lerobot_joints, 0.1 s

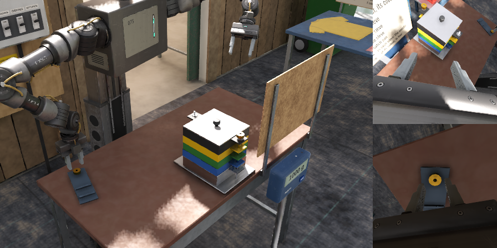R joints 68 90 -138 139 -30 -45 -55, 122 -431 57, 0 0 -100, 22 98 0, 41. L joints 108 62 -95 122 -49 19 89, 487 210 399, 20 -67 -71, -96 -28 0, 71. Torso joints 829. Base. Camera 1167 -1180 1049, -47 69 -55, 82 57 1
{"right_j1.pos": 67.9, "right_j2.pos": 89.7, "right_j3.pos": -137.5, "right_j4.pos": 139.0, "right_j5.pos": -29.6, "right_j6.pos": -45.0, "right_j7.pos": -55.0, "right_grip.pos": 37, "left_j1.pos": 107.9, "left_j2.pos": 61.6, "left_j3.pos": -95.1, "left_j4.pos": 122.1, "left_j5.pos": -48.5, "left_j6.pos": 18.9, "left_j7.pos": 89.2, "left_grip.pos": 65, "t1.pos": 828.9, "forward.pos": 0.0, "left.pos": 0.0, "turn_left.pos": 0.0}

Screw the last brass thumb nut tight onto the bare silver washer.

{"right_j1.pos": 67.8, "right_j2.pos": 89.4, "right_j3.pos": -137.7, "right_j4.pos": 138.8, "right_j5.pos": -29.1, "right_j6.pos": -45.0, "right_j7.pos": -55.2, "right_grip.pos": 37, "left_j1.pos": 107.9, "left_j2.pos": 61.6, "left_j3.pos": -95.1, "left_j4.pos": 122.1, "left_j5.pos": -48.5, "left_j6.pos": 18.9, "left_j7.pos": 89.2, "left_grip.pos": 65, "t1.pos": 828.9, "forward.pos": -0.1, "left.pos": 0.0, "turn_left.pos": 0.0}
